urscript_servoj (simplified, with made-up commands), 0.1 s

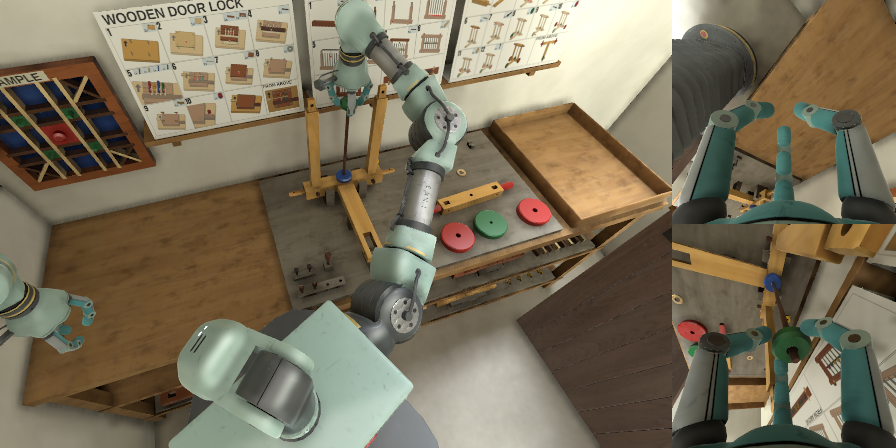R joints 131 61 -109 66 141 -133 91, 491 -570 1209, 13 -13 -98, 75 -64 19, 42, tips 0 -24 144, 30 12 145, -29 12 146. L joints 109 46 -97 106 141 -113 -38, 474 232 1074, 0 0 -100, 71 71 0, 27, tips 0 22 146, 19 -11 146, -19 -11 146. Torso joints 383. Base. Camera -39 -3 1780, 40 -40 -83, -69 -72 2
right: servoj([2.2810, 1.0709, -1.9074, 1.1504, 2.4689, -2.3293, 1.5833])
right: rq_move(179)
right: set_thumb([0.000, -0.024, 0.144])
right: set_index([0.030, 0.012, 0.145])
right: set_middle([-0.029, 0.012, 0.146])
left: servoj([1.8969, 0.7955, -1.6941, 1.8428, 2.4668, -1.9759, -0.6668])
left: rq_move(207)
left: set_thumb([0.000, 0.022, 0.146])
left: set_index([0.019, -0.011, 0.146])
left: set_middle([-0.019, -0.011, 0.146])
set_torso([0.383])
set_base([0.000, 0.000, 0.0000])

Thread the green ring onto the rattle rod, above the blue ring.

right: servoj([2.2607, 1.2145, -1.8471, 1.4850, 2.1819, -2.1476, 1.6415])
right: rq_move(206)
right: set_index([0.018, 0.010, 0.142])
right: set_middle([-0.018, 0.010, 0.142])
left: servoj([1.8964, 0.7951, -1.6940, 1.8414, 2.4663, -1.9761, -0.6676])
left: rq_move(206)
left: set_index([0.018, -0.010, 0.146])
left: set_middle([-0.018, -0.010, 0.146])
set_base([0.000, 0.000, 0.0002])
